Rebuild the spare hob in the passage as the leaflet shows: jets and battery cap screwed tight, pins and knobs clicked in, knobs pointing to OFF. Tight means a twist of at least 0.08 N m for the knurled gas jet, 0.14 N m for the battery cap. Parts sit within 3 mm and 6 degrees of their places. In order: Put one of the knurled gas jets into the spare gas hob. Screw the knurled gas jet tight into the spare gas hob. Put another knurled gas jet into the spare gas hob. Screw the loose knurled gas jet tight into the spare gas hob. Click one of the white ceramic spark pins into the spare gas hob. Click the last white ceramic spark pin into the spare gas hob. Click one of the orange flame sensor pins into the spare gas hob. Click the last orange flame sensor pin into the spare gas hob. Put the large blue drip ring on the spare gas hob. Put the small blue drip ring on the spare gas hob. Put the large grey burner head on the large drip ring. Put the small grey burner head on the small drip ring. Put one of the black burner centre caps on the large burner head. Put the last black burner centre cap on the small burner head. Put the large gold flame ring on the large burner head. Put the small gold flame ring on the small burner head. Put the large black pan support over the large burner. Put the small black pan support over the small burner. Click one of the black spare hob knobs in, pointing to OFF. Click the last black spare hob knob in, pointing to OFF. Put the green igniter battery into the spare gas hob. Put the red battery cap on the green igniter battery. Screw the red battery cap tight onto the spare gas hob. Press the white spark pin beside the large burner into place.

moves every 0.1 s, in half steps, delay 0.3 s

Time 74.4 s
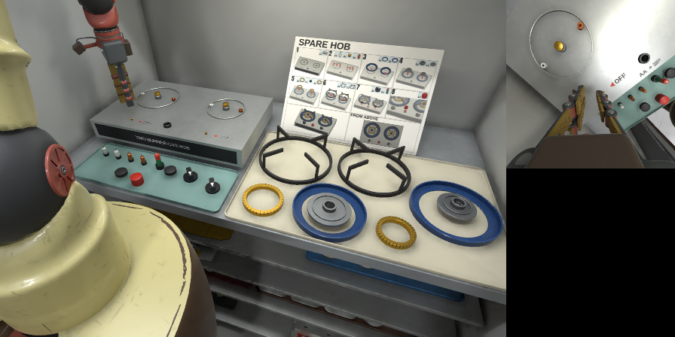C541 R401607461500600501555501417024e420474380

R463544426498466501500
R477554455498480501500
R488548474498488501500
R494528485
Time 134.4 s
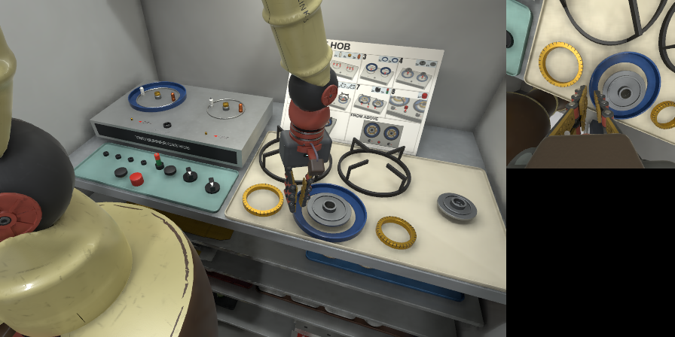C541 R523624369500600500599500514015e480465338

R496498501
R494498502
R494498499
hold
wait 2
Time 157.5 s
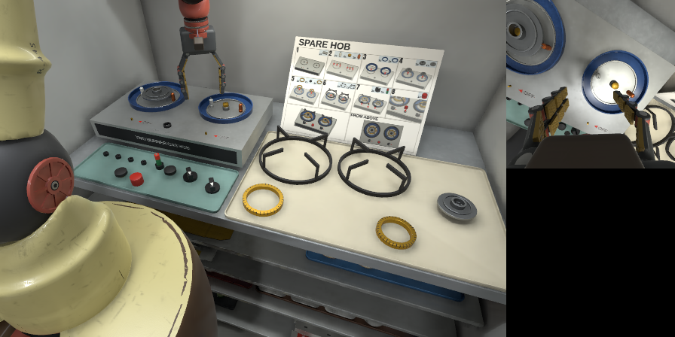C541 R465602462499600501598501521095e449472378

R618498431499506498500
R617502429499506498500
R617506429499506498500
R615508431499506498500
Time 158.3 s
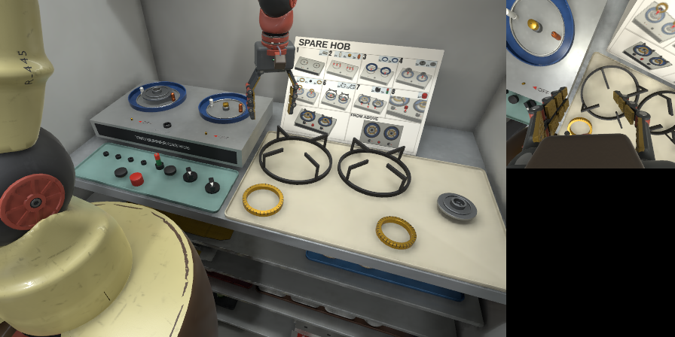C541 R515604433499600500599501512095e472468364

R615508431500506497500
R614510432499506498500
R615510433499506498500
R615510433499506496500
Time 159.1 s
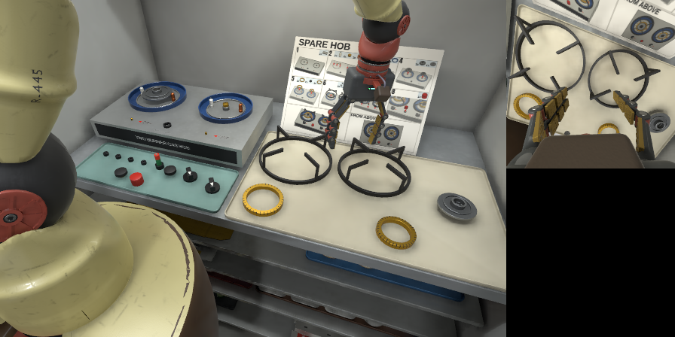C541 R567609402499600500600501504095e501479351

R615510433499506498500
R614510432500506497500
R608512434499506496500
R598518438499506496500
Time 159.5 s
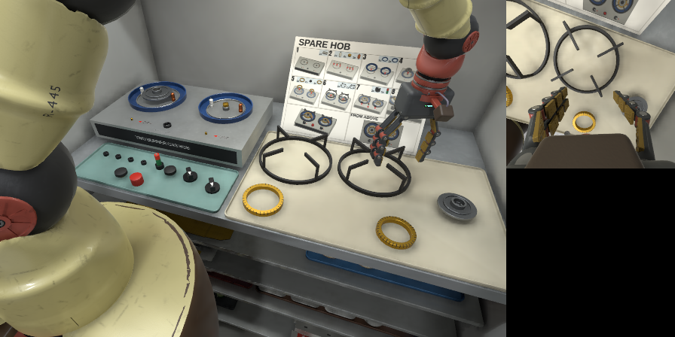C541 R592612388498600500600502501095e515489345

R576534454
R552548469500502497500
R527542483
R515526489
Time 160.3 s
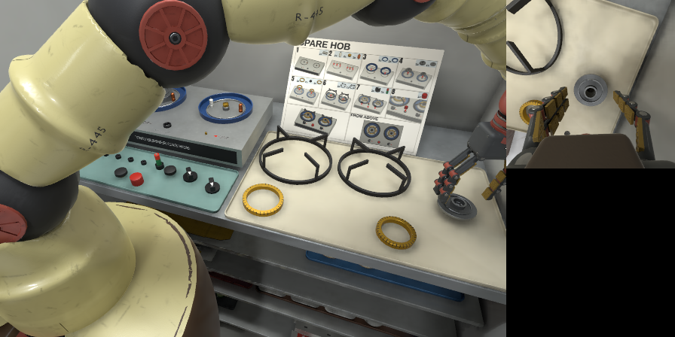C541 R620623371499600500600501496095e531509339

hold
hold
hold
hold
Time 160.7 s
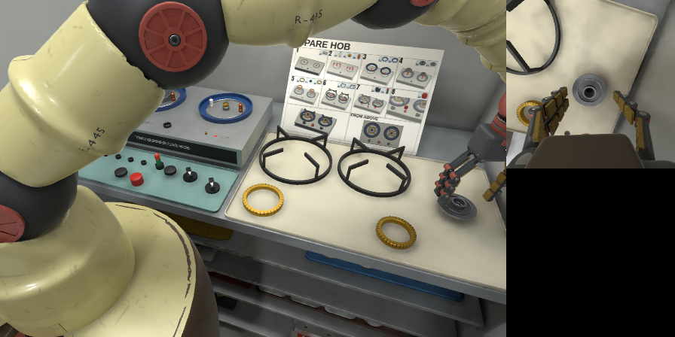C541 R621624371500600500600500496095e531509339

R494496499
R493496500
hold
hold
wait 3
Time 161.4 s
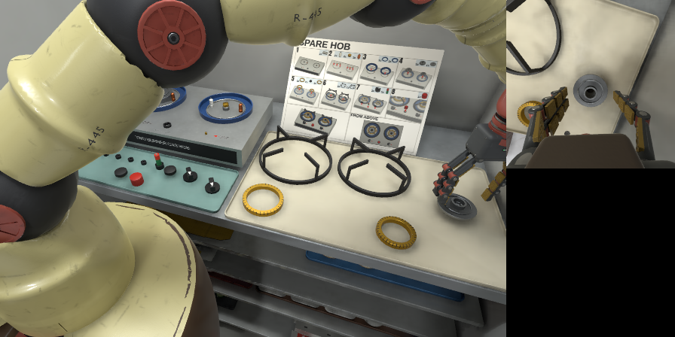C541 R620624371500600500600500496095e531509339

hold
R496506498
R496518498
R496528498
R498528497500502500480
R498522497
R499510498
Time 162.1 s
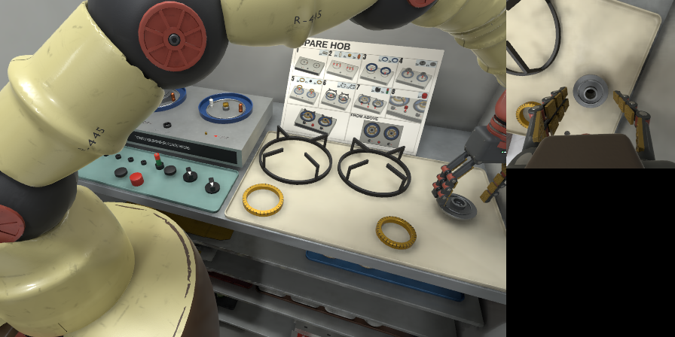C541 R620627371500600500600500496095e531511339

R497502500
hold
hold
hold
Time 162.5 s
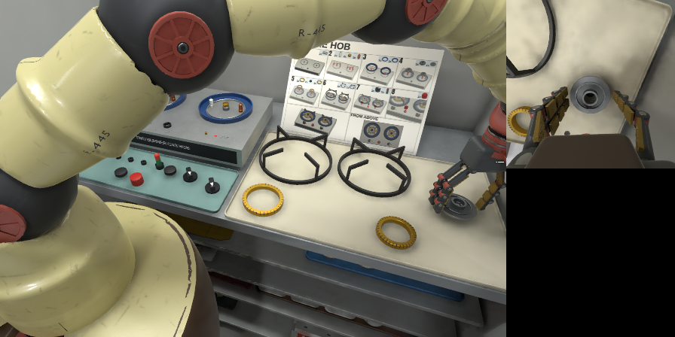C541 R620632371500600500600500495088e532513339

hold
hold
R497488500500500500490
R497480500
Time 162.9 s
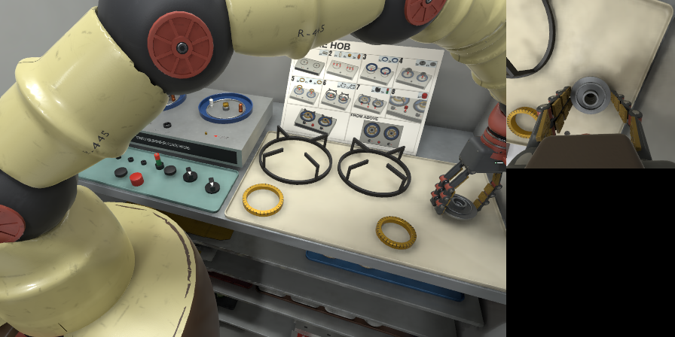C541 R620632371500600500600500495081e532513339

R499474498
R498478497
R496484498
R496490498
hold
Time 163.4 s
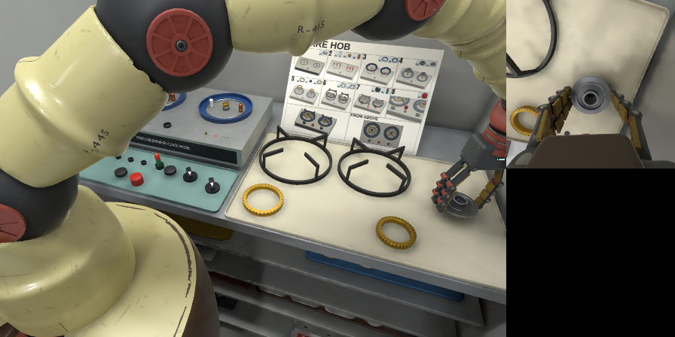C541 R620630371500600500600500495080e532512339

hold
hold
hold
R491482504500498500500
R480468510
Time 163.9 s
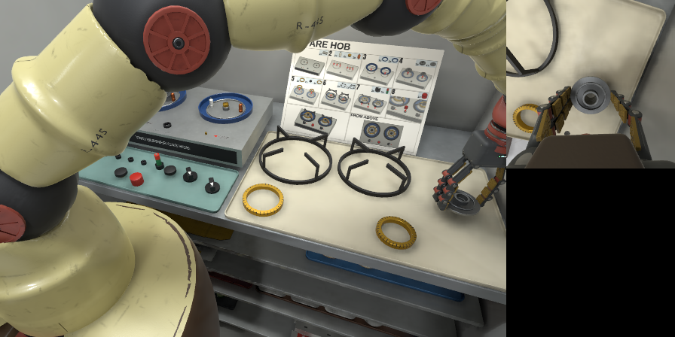C541 R620628371500600500600500495080e531511339

R465448520499498498500
R450438529500496500500
R431430545500494500500
R414436558501492502500
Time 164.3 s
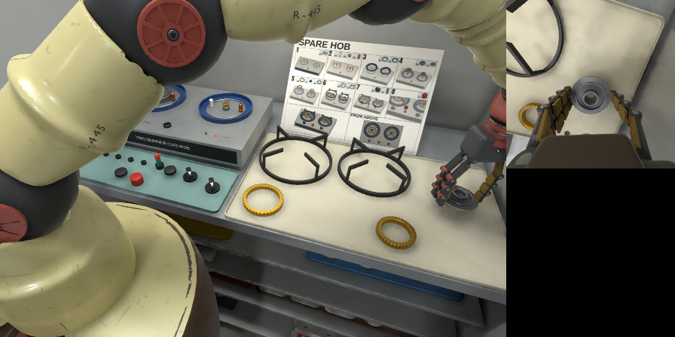C541 R618625372500600500600500496080e530508340

R401452568500492503500
R392472572500492503500
R387484576500490503500
R386484574501490502500
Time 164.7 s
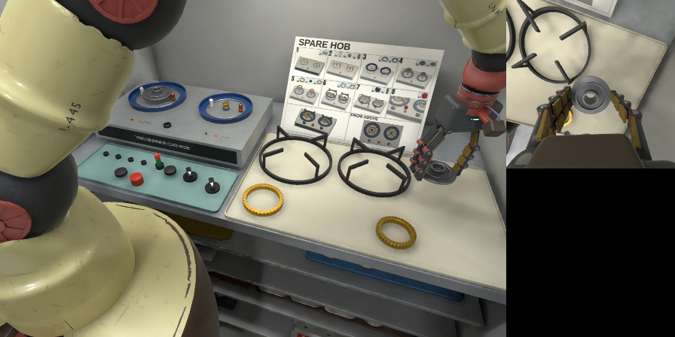C541 R600611385501600500600499502080e517490345

R386482574501490502500
R386482574501490502500
R387484576500490503500
R387486576500490503500
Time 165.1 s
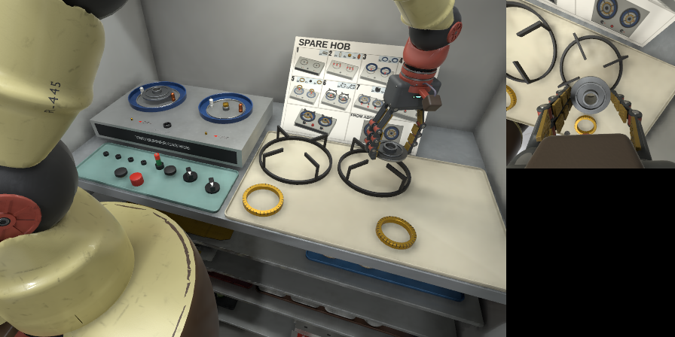C541 R579609399501600500600499508080e507483350

R387484576501490502500
R387484576501492502500
R387484573501492502500
R388484574501490502500
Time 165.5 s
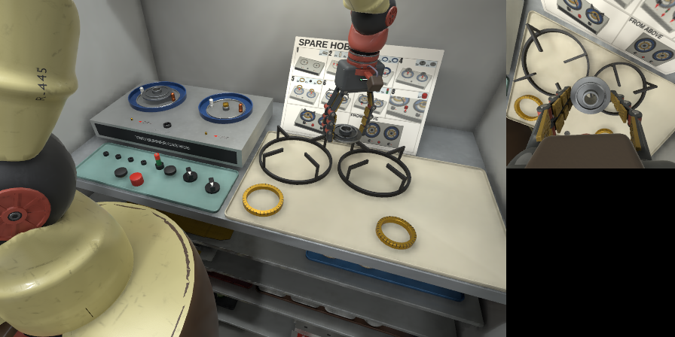C541 R555606415500600500599500515080e494476357

R387484576501490502500
R387484576501490502500
R387484576501490502500
R387484576502490503500
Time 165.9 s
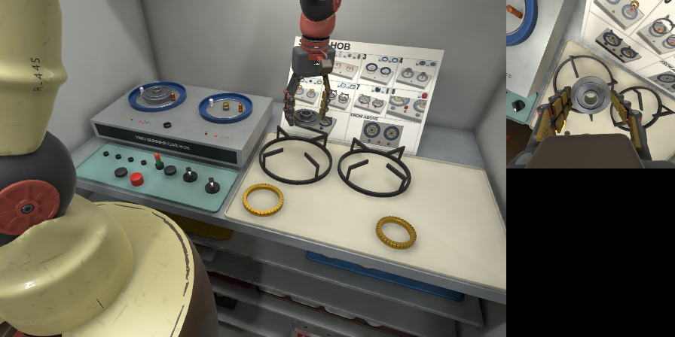C541 R532604431500600500598500522080e481472363

R387486576502490503500
R388488574501490502500
R393490574501490502500
R398496570501492502500
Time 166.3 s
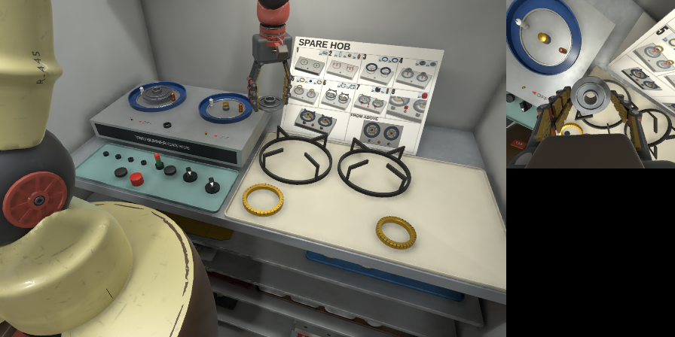C541 R508601447500600500596500528080e470471370

R414504558501494502500
R433516544501494502500
R455516530
R473512517501498502500
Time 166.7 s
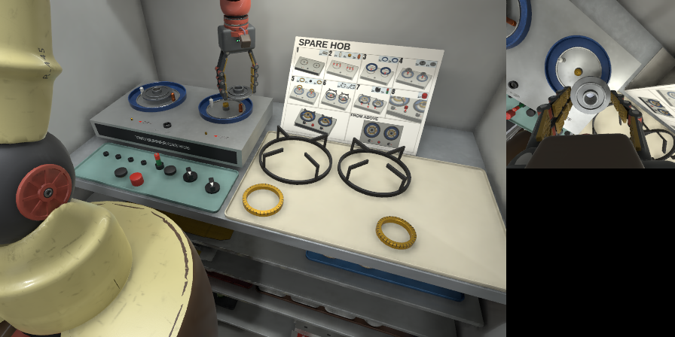C541 R486601463500600500594500534080e460473377

R489502505
hold
hold
hold
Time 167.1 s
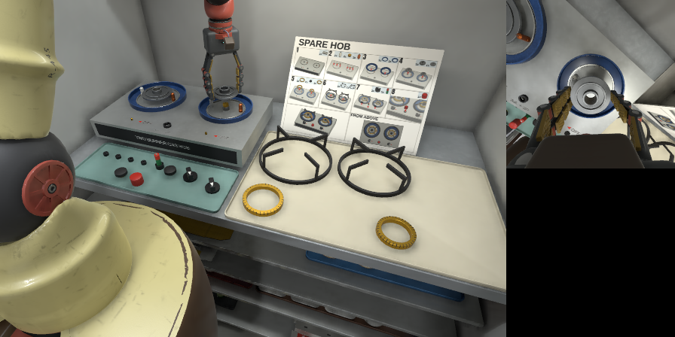C541 R477604469499600500593501537080e455477383

hold
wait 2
R503496498
R505496496
hold
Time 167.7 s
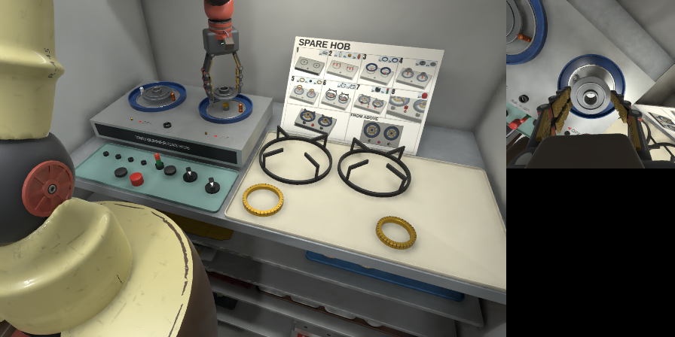C541 R477604469499600500593501537080e455477383

hold
hold
hold
hold
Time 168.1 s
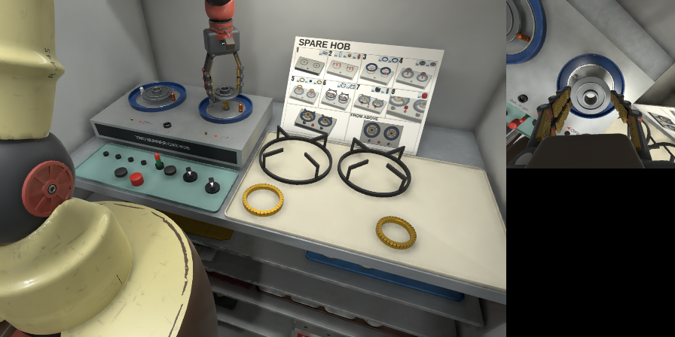C541 R477604469499600500593501537080e456477383

hold
R500508497
R500520497500498500500
R500524497
R500516497
R500512497
R500512497
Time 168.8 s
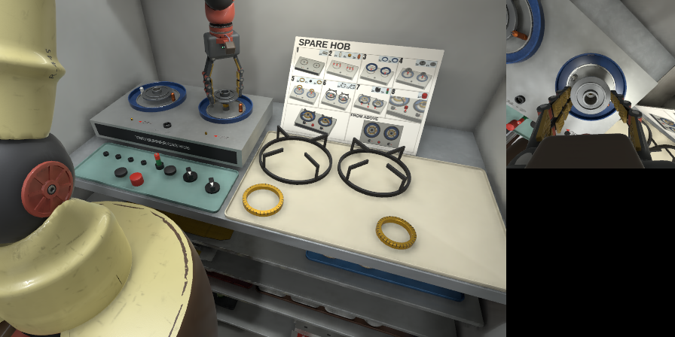C541 R477608469499600500593501538080e456479384

R500514497
R502514499
R502512499
R502510499
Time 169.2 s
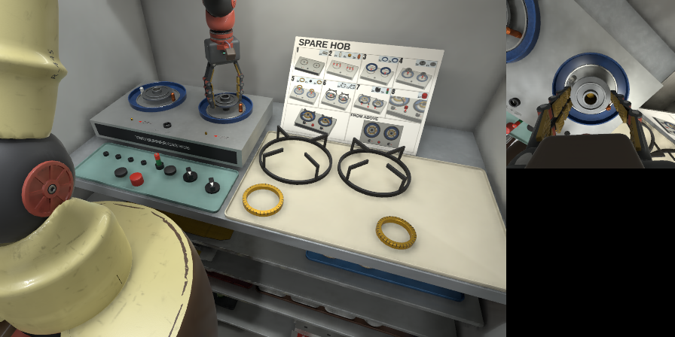C541 R477611469499600500593501538080e456481385

R500504497502500499500
hold
hold
R500500497498500501515
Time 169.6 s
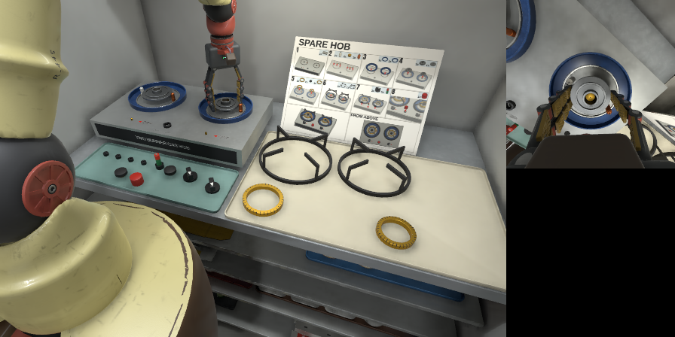C541 R477614469499600501593500538080e456482386

R500498497
hold
hold
hold
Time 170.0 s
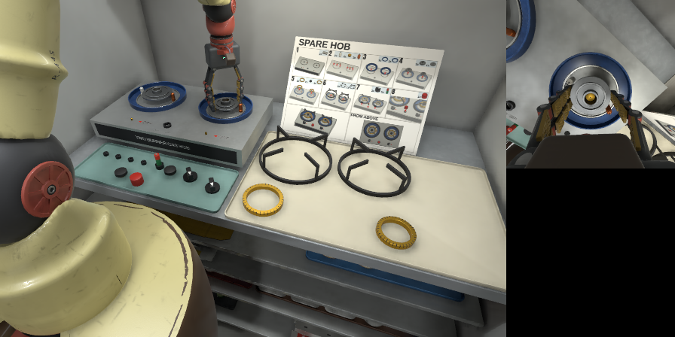C541 R477614469499600500593501538082e456483387

hold
hold
hold
R500482497
